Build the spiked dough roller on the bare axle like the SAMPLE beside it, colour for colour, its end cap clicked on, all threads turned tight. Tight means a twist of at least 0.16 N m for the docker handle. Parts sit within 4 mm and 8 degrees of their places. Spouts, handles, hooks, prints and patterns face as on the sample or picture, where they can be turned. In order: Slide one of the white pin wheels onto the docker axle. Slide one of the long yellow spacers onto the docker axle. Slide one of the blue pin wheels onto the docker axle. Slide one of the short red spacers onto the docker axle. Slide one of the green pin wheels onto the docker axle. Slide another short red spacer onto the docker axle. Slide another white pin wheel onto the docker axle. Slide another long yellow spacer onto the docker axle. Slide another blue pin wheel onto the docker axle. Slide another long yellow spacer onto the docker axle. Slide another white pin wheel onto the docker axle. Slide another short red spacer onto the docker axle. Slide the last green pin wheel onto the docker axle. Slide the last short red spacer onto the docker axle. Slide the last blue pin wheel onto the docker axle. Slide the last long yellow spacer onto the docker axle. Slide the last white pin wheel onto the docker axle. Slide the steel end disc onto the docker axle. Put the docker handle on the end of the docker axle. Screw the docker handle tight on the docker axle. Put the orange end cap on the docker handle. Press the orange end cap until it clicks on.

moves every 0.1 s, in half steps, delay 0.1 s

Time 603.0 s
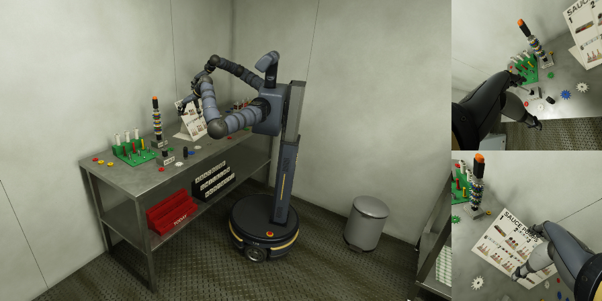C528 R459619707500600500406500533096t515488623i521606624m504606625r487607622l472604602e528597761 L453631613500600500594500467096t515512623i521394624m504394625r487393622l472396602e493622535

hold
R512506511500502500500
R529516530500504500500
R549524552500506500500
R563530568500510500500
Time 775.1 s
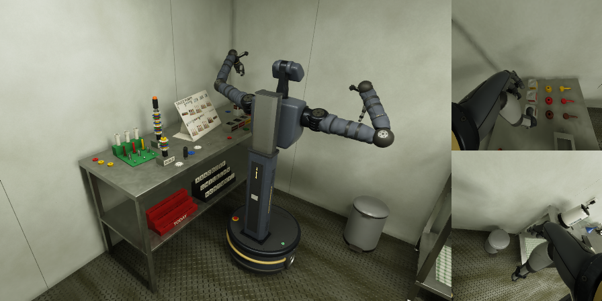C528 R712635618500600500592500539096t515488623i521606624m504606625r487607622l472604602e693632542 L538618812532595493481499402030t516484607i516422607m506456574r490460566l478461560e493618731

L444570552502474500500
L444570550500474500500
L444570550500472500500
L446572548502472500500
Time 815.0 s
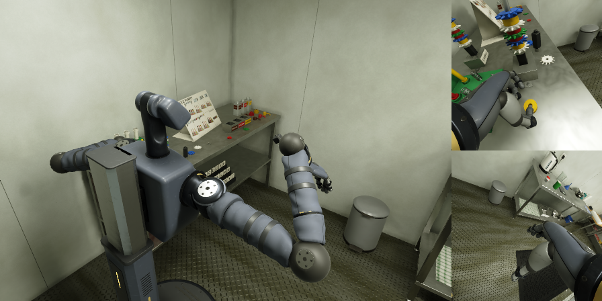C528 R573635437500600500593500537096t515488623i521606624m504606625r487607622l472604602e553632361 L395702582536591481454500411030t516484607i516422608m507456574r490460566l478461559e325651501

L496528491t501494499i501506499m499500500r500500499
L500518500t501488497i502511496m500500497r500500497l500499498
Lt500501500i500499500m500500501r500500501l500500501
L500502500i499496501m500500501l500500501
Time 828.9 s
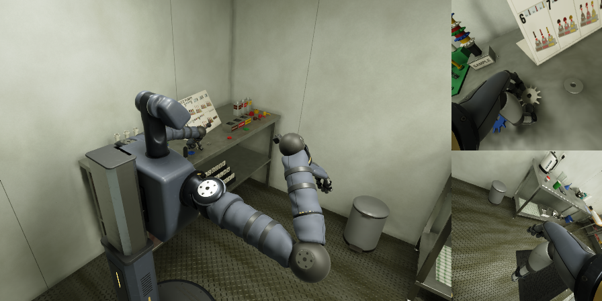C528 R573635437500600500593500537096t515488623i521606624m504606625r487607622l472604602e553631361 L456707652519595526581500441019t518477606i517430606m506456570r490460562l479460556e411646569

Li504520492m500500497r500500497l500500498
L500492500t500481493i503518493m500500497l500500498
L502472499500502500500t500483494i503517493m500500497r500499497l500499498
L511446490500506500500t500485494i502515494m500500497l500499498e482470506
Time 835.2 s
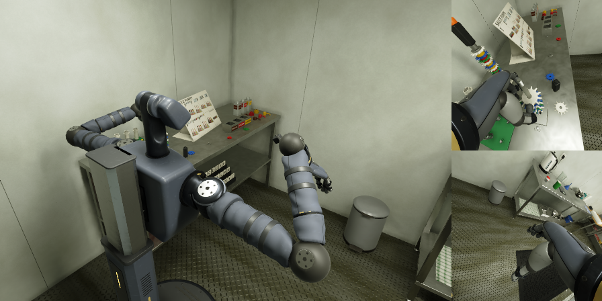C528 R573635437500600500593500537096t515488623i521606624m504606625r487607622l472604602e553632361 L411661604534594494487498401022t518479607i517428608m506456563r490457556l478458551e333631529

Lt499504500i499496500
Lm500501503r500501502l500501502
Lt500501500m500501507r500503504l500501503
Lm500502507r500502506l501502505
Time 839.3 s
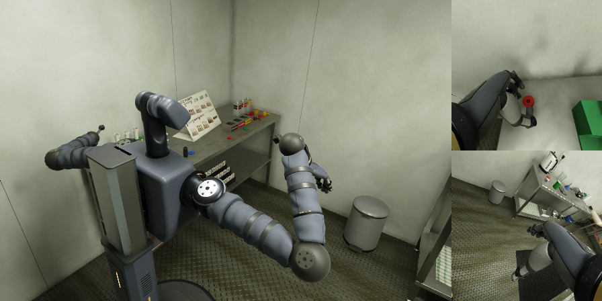C528 R573635437500600500593500537096t515488623i521606624m504606625r487607622l472604602e553632361 L306698607512591540595500470029t516483607i516423608m506456574r490459566l479461560e324645499

L493540502t501492498i501508498m500500498r500500499l500500498
L498532501498500500500t500503500i499498501m500500501r500500501l500500501
L500522500i500498501
L500510500500500500500
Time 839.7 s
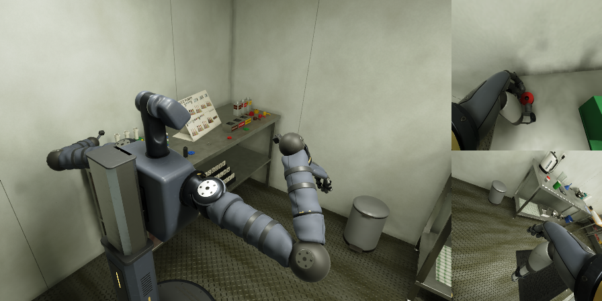C528 R573635437500600500593500537096t515488623i521606624m504606625r487607622l472604602e553632361 L304706607513591540595500470019t516476606i517429606m506456573r490459565l479461559e324646501

hold
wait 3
Lt501493501i501508501
Lt500495500i500504500
Lt501487497i502512496m500500497r500500497l501500498
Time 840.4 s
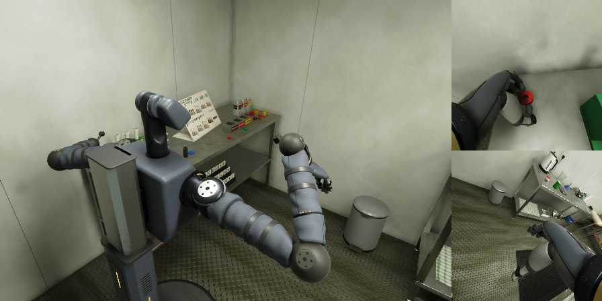C528 R573635437500600500593500537096t515488623i521606624m504606625r487607622l472604602e553632361 L304707607513591540595500470023t517480606i517427607m506456574r490459566l478461560e325646501

Lt501479492i503519490
Lt502478491i504520490m500500497r500500497l501500497
Lt502481492i504518491m500500497r500500497l501500497
Lt502479490i503520489m500500497r500500497
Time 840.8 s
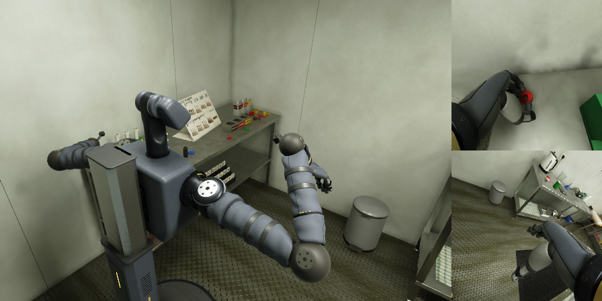C528 R573635437500600500593500537096t515488623i521606624m504606625r487607622l472604602e553632361 L304707607513591540595500470014t518473606i518432607m506456571r490459563l479461558e325646501

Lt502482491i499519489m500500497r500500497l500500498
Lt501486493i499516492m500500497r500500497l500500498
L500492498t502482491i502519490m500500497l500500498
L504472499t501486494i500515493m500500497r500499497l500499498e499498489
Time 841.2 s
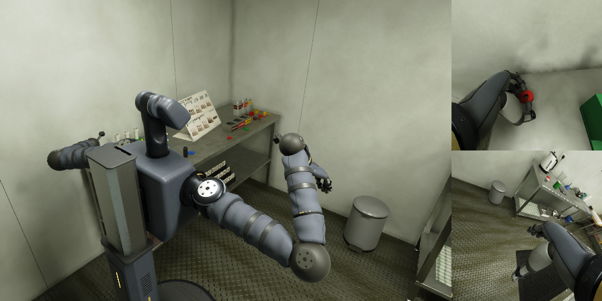C528 R573635437500600500593500537096t515488623i521606624m504606625r487607622l472604602e553632361 L304707607513591540595500470014t518473606i520432607m506456568r490460560l479461555e325646501

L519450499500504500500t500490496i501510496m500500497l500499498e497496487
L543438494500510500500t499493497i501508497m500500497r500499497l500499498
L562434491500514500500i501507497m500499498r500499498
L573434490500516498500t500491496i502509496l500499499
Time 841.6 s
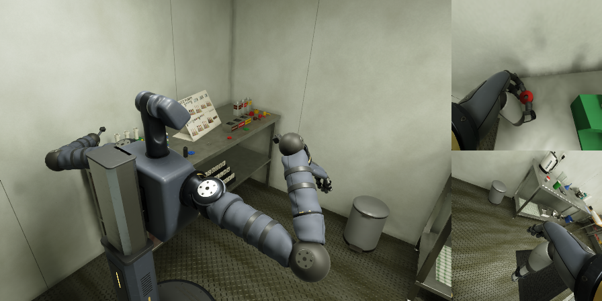C528 R573635437500600500593500537096t515488623i521606624m504606625r487607622l472604602e553632361 L309698606514591540594500467014t518473606i517432607m506456564r490459557l479460552e324645498

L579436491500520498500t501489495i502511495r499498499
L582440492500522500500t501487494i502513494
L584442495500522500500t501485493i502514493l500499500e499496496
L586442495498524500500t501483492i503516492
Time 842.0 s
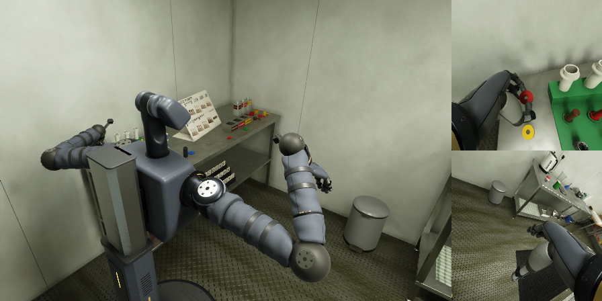C528 R573635437500600500593500537096t515488623i521606624m504606625r487607622l472604602e553632361 L326683604520591537589500454015t518473606i517432607m506455563r490457556l478459551e323642495

L586444495500526500500t501482492i503517492
L586446495500528500500t502480491i504519491
L588448495500528498500t501482492i503518492
L589450498500526498500t501484493i503516493e503498528
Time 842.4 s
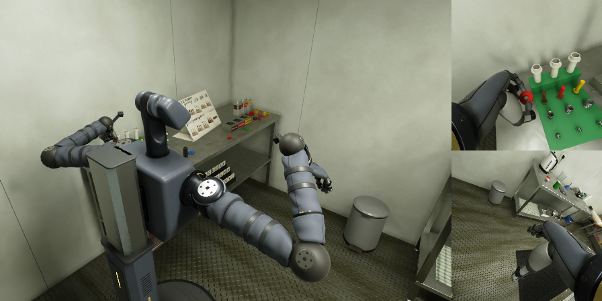C528 R573635437500600500593500537096t515488623i521606624m504606625r487607622l472604602e553631361 L346671603526591533578500437015t518473606i518432607m506455563r490457555l478458551e323640496

L589450500500526500500t501486494i501513494e505498536
L591450500500526500500t500489495i502511495m500499499e506494541
L591452500498526500500t500492497i500508497e509490548
L591452500498524500500e511488554
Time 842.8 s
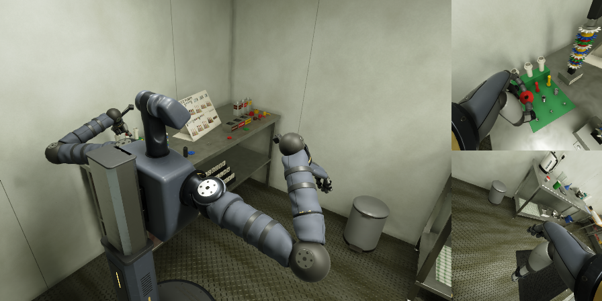C528 R573635437500600500593500537096t515488623i521606624m504606625r487607622l472604602e552631361 L366660602533591527564500423015t518473606i518433608m506455562r490457555l478458551e324639504

L591454500500524500500e514488557
L593454501500522500500m500501501e519486563
L593452501500520498500t500492497i501507497e524482566
L589452500500518498500e528484567
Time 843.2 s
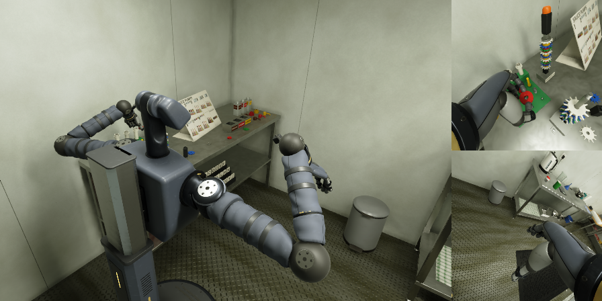C528 R573635437500600500593500537096t515488623i521606624m504606625r487607622l472604602e553631361 L387649602537591520549500413015t518474607i517433608m506455562r490457555l478458551e327636517

L577456499500514500500t500493497
L560464499500510500500
L540478498
L515490498
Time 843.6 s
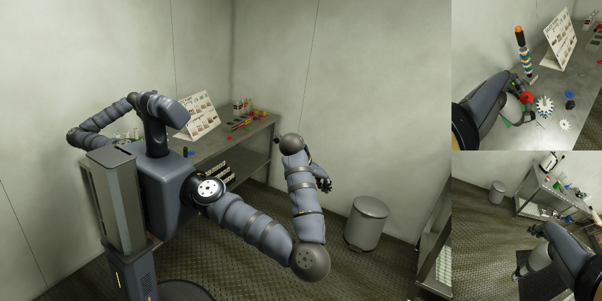C528 R573635437500600500593500537096t515488623i521606624m504606625r487607622l472604602e553632361 L404640601539591516539500408015t517474607i517433608m506455563r490457555l478458551e334632530

hold
hold
hold
hold
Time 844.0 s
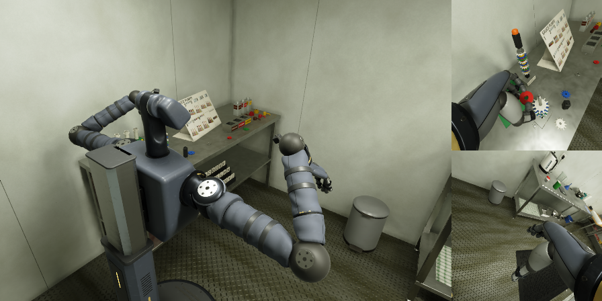C528 R573635437500600500593500537096t515488623i521606624m504606625r487607622l472604602e553631361 L406638601539591516539500408015t517474607i517433608m506455563r490457555l478458551e335631532

L522500512
L540500521
L537506518
L520514509
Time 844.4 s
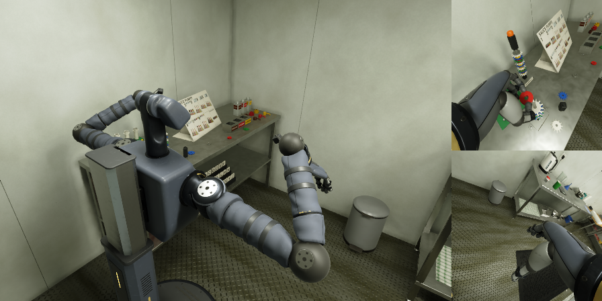C528 R573635437500600500593500537096t515488623i521606624m504606625r487607622l472604602e553631361 L411639604539591516538499408015t517474607i517433608m506455563r490457555l478458551e338630536

L507520504
L500524500
L498528500
L500528500
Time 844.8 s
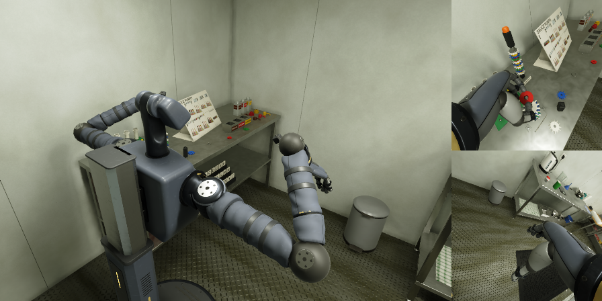C528 R573635437500600500593500537096t515488623i521606624m504606625r487607622l472604602e553631361 L413643604539591516539499408015t517474606i517433608m506455563r490457555l478458551e338630537

L500518500t500492497i501508496
L500508500t501489496i502510496
Lt500492497i501508497
hold
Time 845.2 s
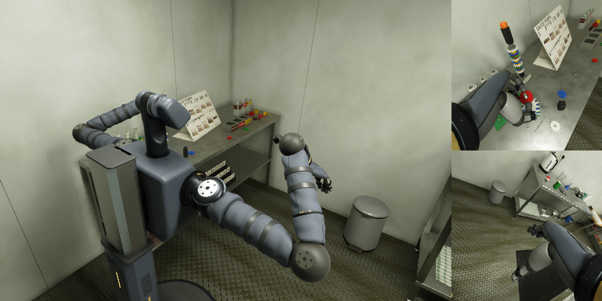C528 R573635437500600500593500537096t515488623i521606624m504606625r487607622l472604602e553632361 L413646604539591516539500408015t518474606i517433607m506455563r490457555l478458551e337630536

hold
L500518500
L500538500
L500548500
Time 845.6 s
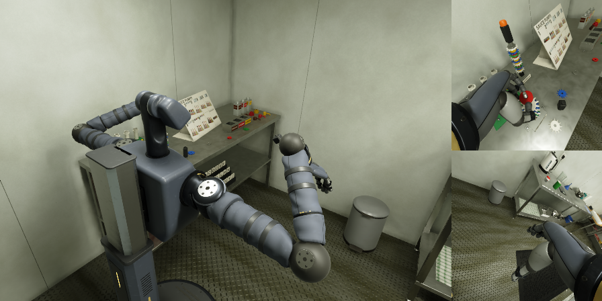C528 R573635437500600500593500537096t515488623i521606624m504606625r487607622l472604602e553631361 L413649604539591516539500408015t517474606i517433607m506455563r490457555l478458551e337630535

L500546500
L500536500
L500524500
L498512500
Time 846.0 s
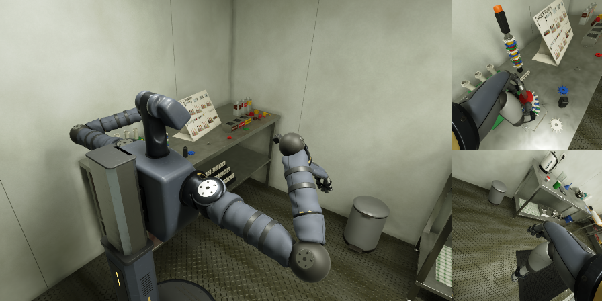C528 R573635437500600500593500537096t515488623i521606624m504606625r487607622l472604602e553631361 L413658604539591516539500408015t517474606i517433607m506455563r490457555l478458551e335630533

hold
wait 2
Lt500496499i500504499
Lt501500500i500501500
Lt500502500i500499500
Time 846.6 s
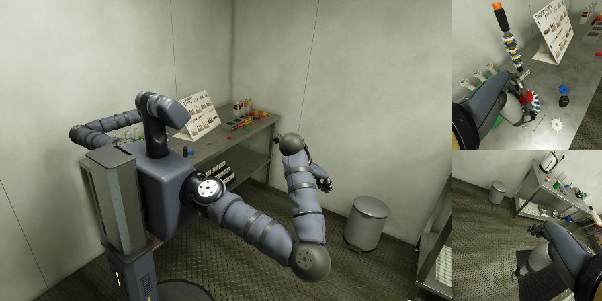C528 R573635437500600500593500537096t515488623i521606624m504606625r487607622l472604602e553631361 L413659604539591516539500408015t517474607i517433607m506455563r490457555l478458551e335630533

Lt500503500i500497500
Lt499504501i500496500
Lt499505500i499495500m500501503r500501502l500501501
Lm500501506r501504503l501502505
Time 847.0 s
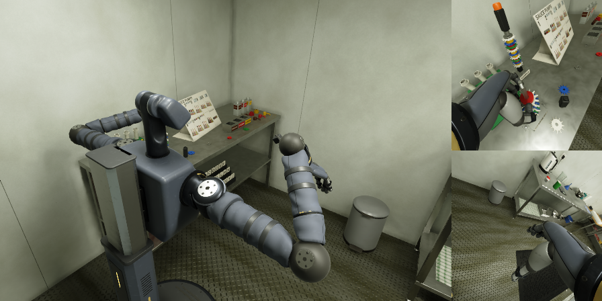C528 R573635437500600500593500537096t515488623i521606624m504606625r487607622l472604602e553631361 L413659604539591516539500408019t517477607i517430608m506455563r490457555l478458551e335630533

Lr500501505l500501503
Lm500500506r500501504l501502505
Lm500500506r500500507l500500503
hold
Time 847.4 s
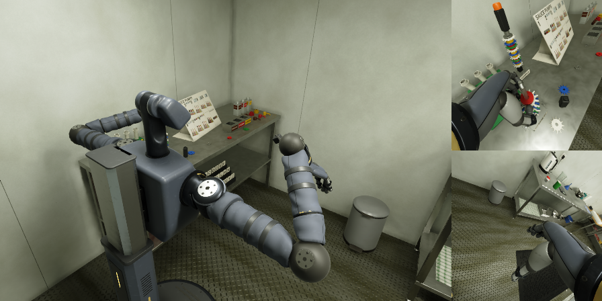C528 R573635437500600500593500537096t515488623i521606624m504606625r487607622l472604602e553631361 L413659604539591516539500408024t517481607i516426608m506456569r490459560l478460555e335630533

Lm500500503l500500502
hold
hold
L494484499t499504500i499495500l501500501
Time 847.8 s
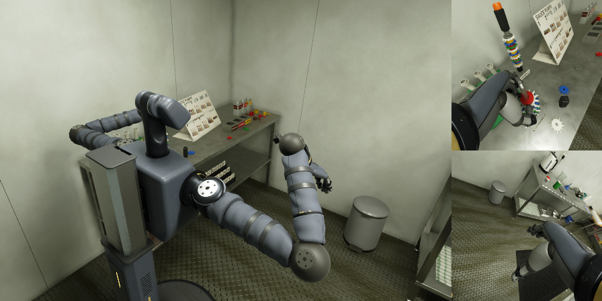C528 R573635437500600500593500537096t515488623i521606624m504606625r487607622l472604602e553631361 L413659604539591516539500408024t517481607i516426608m506457574r490460566l478460558e335630533

L485470494
L465470485e487512472
L450478477i500499500l500501501
L454480478500498502500
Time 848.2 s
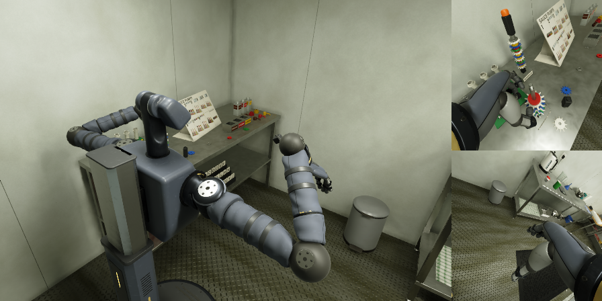C528 R573635437500600500593500537096t515488623i521606624m504606625r487607622l472604602e553632361 L408654602539591516539500408030t516484607i516422608m506457574r490460566l479460559e333632530

L466476479499494504500
L469456476496484507500
L466436473495474513500
L470436480495476513500
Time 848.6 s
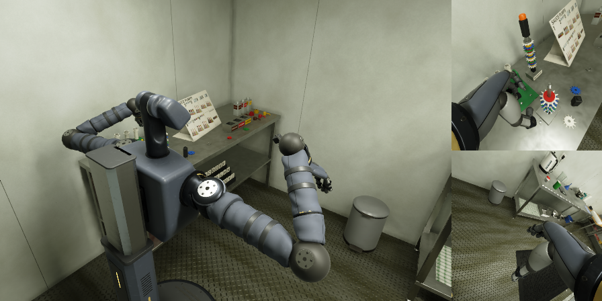C528 R573635437500600500593500537096t515488623i521606624m504606625r487607622l472604602e553632361 L399646597534592518547500412030t516484607i516422608m506457574r490460566l478461560e331633525

L478450490494482507500
L488472497497490503500
L496490499
hold
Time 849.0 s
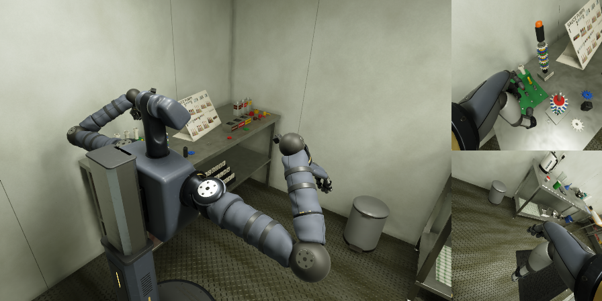C528 R573635437500600500593500537096t515488623i521606624m504606625r487607622l472604602e553632361 L395637595527594519556500417030t516484607i516422608m506457574r490460566l478461560e334631530

L500500500
hold
R500494500e498492500 L500496500e501496502
R500484500e498482500 L500484500e501486502
R500474500e500472500 L500472500e500472500
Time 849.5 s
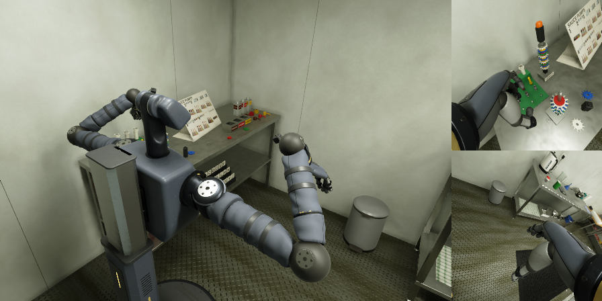C528 R573635437500600500593500537096t515488623i521606624m504606625r487607622l472604602e553631361 L395636595527594519556500417030t516484607i516422608m506457574r490460566l478461560e334631531

R500464500e502466500 L500464500e500464500
R500454500e503460505 L500456500e503462505
R500452500e505460505 L500452500e503462505
R500458500e501462502 L500458500e501462502
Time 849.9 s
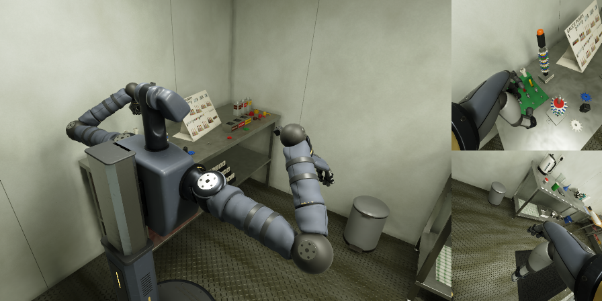C528 R573627437500600500593500537096t515488623i521606624m504606625r487607622l472604602e553624362 L394628595527594519556500417030t516484607i516422608m506457574r490460566l478461560e334624531

R500464500e498464500 L500466500e500462500
R500464500e498462500 L500464500e500462500
R500460500e500460500 L500460500e500460500
R500458500e500460500 L500458500e500460500
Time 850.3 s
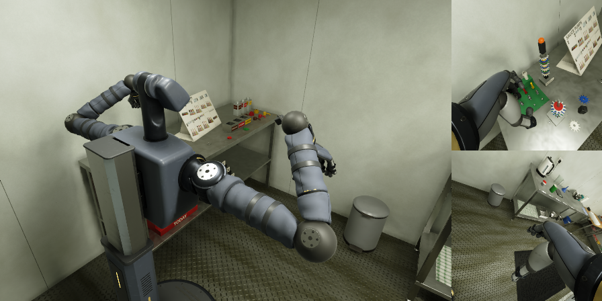C528 R573618437500600500593500537096t515488623i521606624m504606625r487607622l472604602e553615362 L394619595527594519556500417030t516484607i516422608m506457574r490460566l478461560e334615532

R500462500e498460500 L500462500e500460500
R500462500e500460500 L500462500e500460500
R500462500e500462500 L500462498e500460500
R500460500e500462500 L500460498e500462500
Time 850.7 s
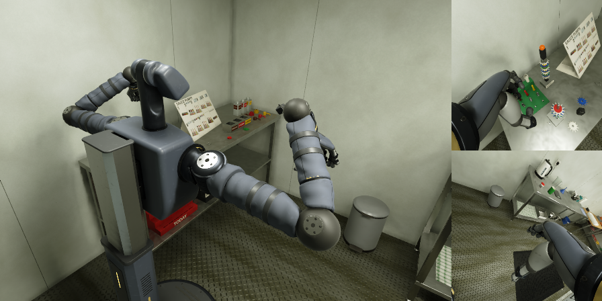C528 R573609437500600500593500537096t515488623i521606624m504606625r487607622l472604602e553606362 L394610595527594519556500417030t516484607i516422608m506457574r490460566l478461560e334606532

R500460500e500462500 L500460500e500462500
R500462500e500462500 L500460502e500460500
R500462500e498462500 L500462500e500460500
R500462500e499460498 L500462500e500460500
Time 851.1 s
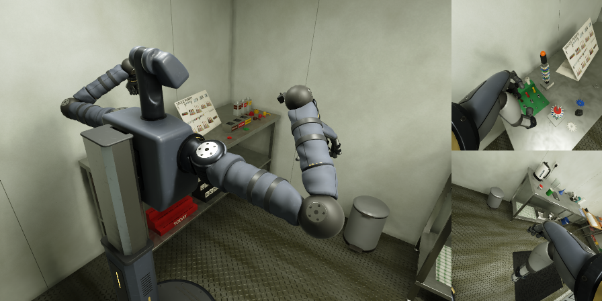C528 R573600437500600500593500537096t515488623i521606624m504606625r487607622l472604602e554597362 L394601595527594519556500417030t516484607i516422608m506457574r490460566l478461560e334597532

R500460500e498460500 L500460500e500460500
R500460500e500460500 L500460500e500460500
R500462500e499460498 L500462500e499460498
R500470500e495462495 L500470500e495460495
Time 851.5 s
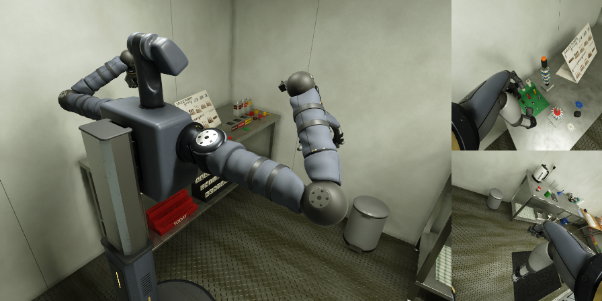C528 R573591437500600500593500537096t515488623i521606624m504606625r487607622l472604602e554588362 L395592595527594519556500417030t516484607i516422608m506457574r490460566l478461560e334588532

R500480500e493472494 L500480500e496470493
R499490498 L498490500e499486498
hold
hold
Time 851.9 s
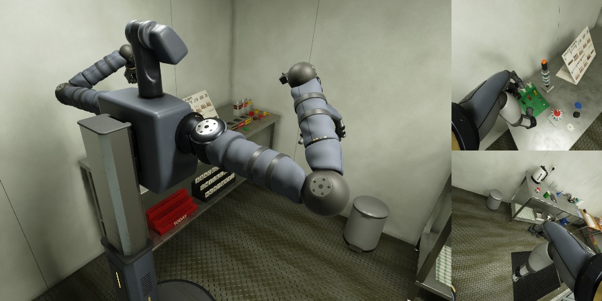C528 R573586437500600500593500537096t515488623i521606624m504606625r487607622l472604602e552582361 L394588595527594519556501417030t516484607i516422608m506457574r490460566l478461560e334582531

R501498502 L502498500
hold
hold
B502500500
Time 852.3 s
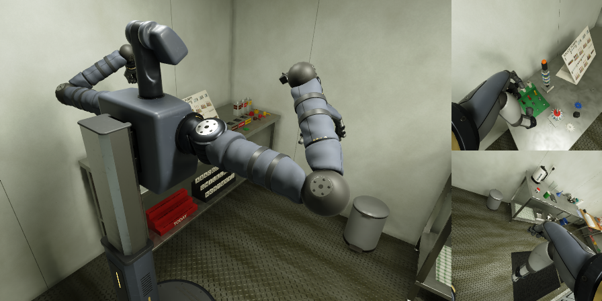C528 R573586437500600500593500537096t515488623i521606624m504606625r487607622l472604602e553583361 L395588595527594519556500417030t516484607i516422608m506457574r490460566l478461560e334582531

B507500500
B513500500
B519500500
B525500500
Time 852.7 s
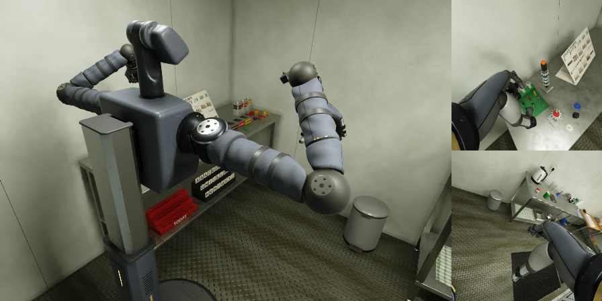C528 R575586439500600500593500537096t515488623i521606624m504606625r487607622l472604602e555583363 L396587596527594519556501417030t516484607i516422608m506457574r490460566l478461560e336582533

B531500500
B536500500
B540500500
B545500500
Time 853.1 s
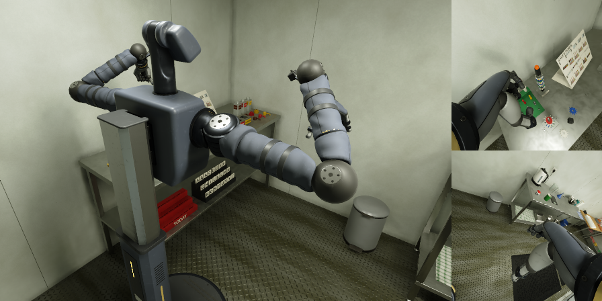C528 R583586450500600500593500537096t515488623i521606624m504606625r487607622l472604602e563583374 L404588607527594519556501417030t516484607i516422608m506457574r490460566l478461560e344582543

B550500500
B554500500
B558500499
B561500499
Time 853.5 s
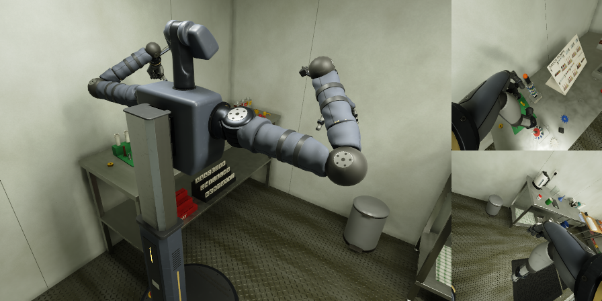C528 R597586467500600500593500537096t515488623i521606624m504606625r487607622l472604602e576583391 L418588624527594519556501417030t516484607i516422608m506457574r490460566l478461560e358582561

B564500500
B566500500
B569500500
B570500500
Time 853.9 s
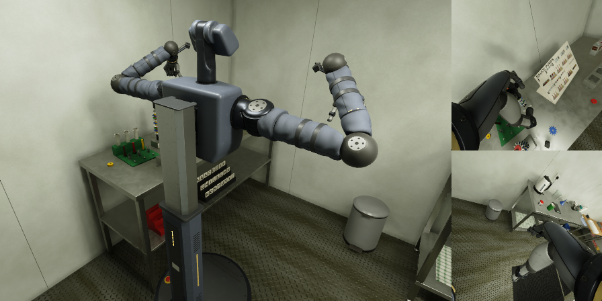C528 R614586489500600500593500537096t515488623i521606624m504606625r487607622l472604602e594583413 L436588647527594519556500417030t516484607i516422608m506457574r490460566l478461560e375582583

B571500500
B572500499
B572500499
B571500500
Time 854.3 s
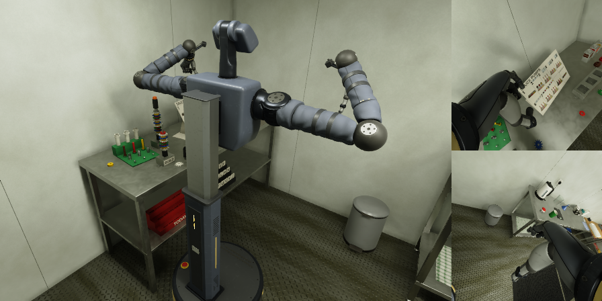C528 R634586514500600500593500537096t515488623i521606624m504606625r487607622l472604602e614583438 L456588672527594519556500417030t516484607i516422608m506457574r490460566l478461560e395582608

B570500500
B569500500
B568500500
B565500500
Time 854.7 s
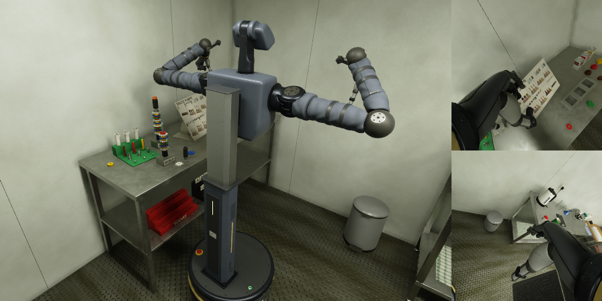C528 R654586539500600500593500537096t515488623i521606624m504606625r487607622l472604602e633583462 L476588696527594519556500417030t516484607i516422608m506457574r490460566l478461560e415582633

B562500500
B559500500
B556500500
B552500499
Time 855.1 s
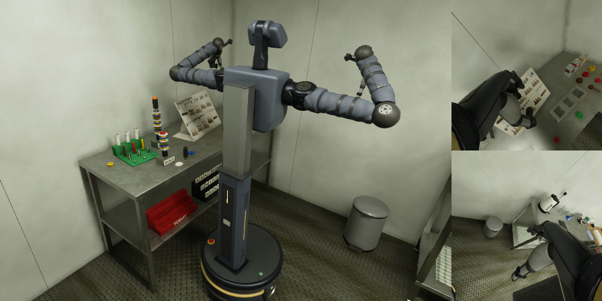C528 R671586561500600500593500537096t515488623i521606624m504606625r487607622l472604602e651582484 L493588719527595519556500417030t516484607i516422608m506457574r490460566l478461560e432582655

B547500499
B543500500
B538500500
B532500500
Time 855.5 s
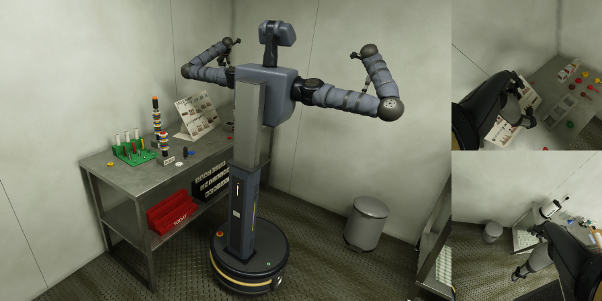C528 R685586578500600500593500537096t515488623i521606624m504606625r487607622l472604602e664582501 L507588736527595519556500417030t516484607i516422608m506457574r490460566l478461560e446582672

B527500500
B522500500
B516500500
B509500500
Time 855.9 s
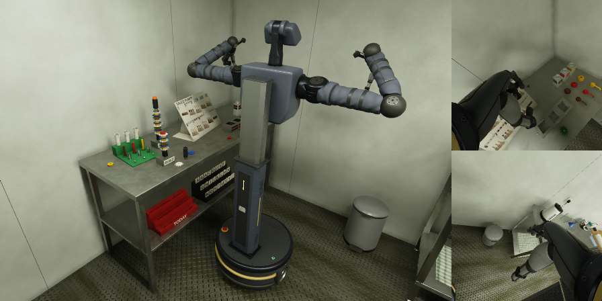C528 R693586587500600500593500537096t515488623i521606624m504606625r487607622l472604602e672582511 L515588745527595519556500417030t516484607i516422608m506457574r490460566l478461560e454582681

B504500500
hold
hold
hold
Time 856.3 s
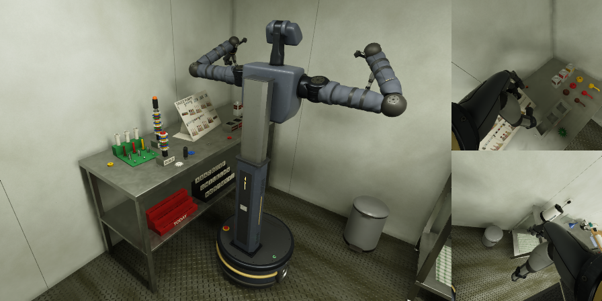C528 R694586589500600500593500537096t515488623i521606624m504606625r487607622l472604602e673582513 L516588747527594519556500417030t516484607i516422608m506457574r490460566l478461560e455582684

hold
L500514502500514500500
L497528503500530500500
L495540503500542500500
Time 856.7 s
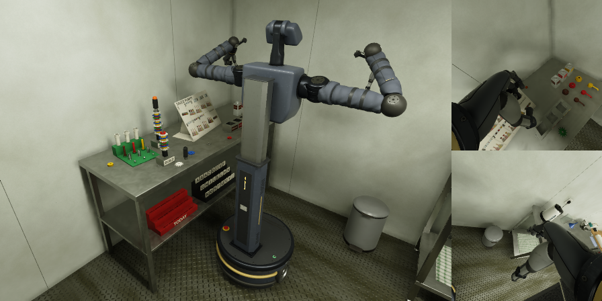C528 R694586589500600500593500537096t515488623i521606624m504606625r487607622l472604602e673582513 L516589747528594517552500415030t516484607i516422608m506457574r490460566l478461560e454583682

L498548501500550500500
L506552501500554500500
L515550500500554500500e486518466
L522548495500554498500
